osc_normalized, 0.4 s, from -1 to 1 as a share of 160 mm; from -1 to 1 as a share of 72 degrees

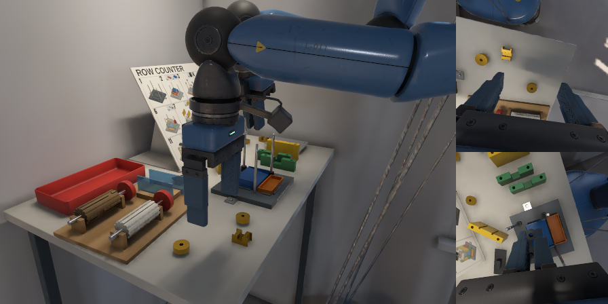R 391 -6 155, -5 -30 -95, -98 17 -1, 13. L 329 286 108, 0 0 -100, -3 100 0, 88. Base. Camera 129 626 326, 44 -83 -34, -88 -47 2

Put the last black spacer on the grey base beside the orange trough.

[-0.191, 0.427, -0.003, -0.001, 0.002, 0.109, 0.86, 0.000, 0.000, 0.000, 0.000, 0.000, 0.000, -0.87, 0.000, 0.000, 0.000]
